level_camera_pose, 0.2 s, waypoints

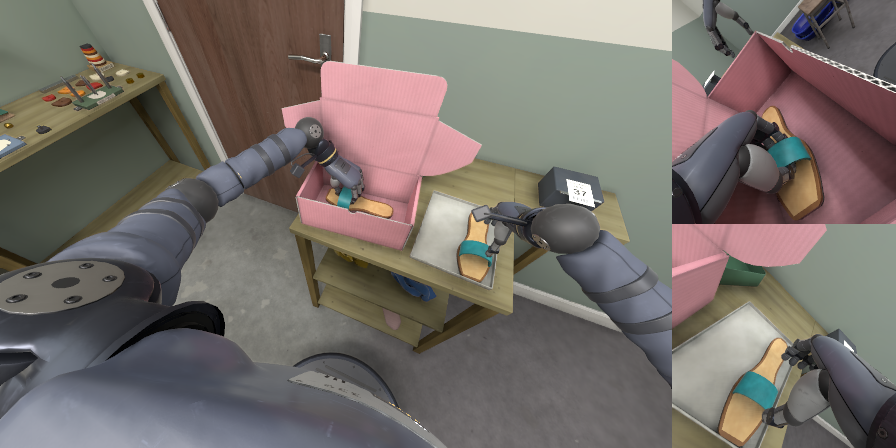R 366 483 309, 7 100 3, 33 -5 94, 75, tips 15 2 125, 21 92 126, 4 92 125, -12 93 122, -27 93 108. L 32 553 489, 6 99 9, -90 2 44, 9, tips 15 -32 123, 21 -61 124, 4 -51 124, -12 -58 121, -27 -60 108. Base. Camera 584, 0 82 58, 100 0 0
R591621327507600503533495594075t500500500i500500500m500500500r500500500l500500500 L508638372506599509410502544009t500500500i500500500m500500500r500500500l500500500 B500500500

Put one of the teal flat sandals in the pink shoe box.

R590620328505600500535498594075t500499500 L508638372506599509410502544000t499490498i499507498m500501499r500502499l502501499
